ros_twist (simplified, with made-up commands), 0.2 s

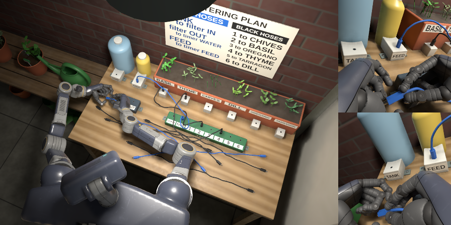R 594 195 917, 27 83 -49, 94 -33 -4, 0, tips 15 39 124, 24 53 126, 6 52 125, -10 41 60, -22 41 54. L 601 212 901, -30 -73 -62, -92 39 0, 26, tips 16 -18 107, 16 -75 108, 7 -43 74, -10 -41 65, -22 -40 58. Base. Camera -111 -236 2372, 42 7 -91, 14 -99 -2

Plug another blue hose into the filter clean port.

right_twist: {linear: {x: 0.002, y: -0.001, z: 0.011}, angular: {x: 0.00, y: 0.00, z: 0.02}}
right_gripper: {position: 0.000}
right_thumb: {thumb_x: 0.000, thumb_y: 0.000, thumb_z: 0.000}
right_index: {index_x: 0.000, index_y: 0.000, index_z: 0.000}
right_middle: {middle_x: 0.000, middle_y: 0.000, middle_z: 0.000}
right_ring: {ring_x: 0.000, ring_y: 0.000, ring_z: 0.000}
right_little: {little_x: 0.000, little_y: 0.000, little_z: 0.000}
left_twist: {linear: {x: 0.029, y: 0.073, z: 0.046}, angular: {x: 0.00, y: 0.00, z: 0.00}}
left_gripper: {position: 0.026}
left_thumb: {thumb_x: 0.000, thumb_y: 0.000, thumb_z: 0.000}
left_index: {index_x: 0.000, index_y: 0.000, index_z: 0.000}
left_middle: {middle_x: 0.000, middle_y: 0.000, middle_z: 0.000}
left_ring: {ring_x: 0.000, ring_y: 0.000, ring_z: 0.000}
left_little: {little_x: 0.004, little_y: 0.001, little_z: 0.005}
cmd_vel: {linear: {x: 0.000, y: 0.000}, angular: {z: 0.00}}
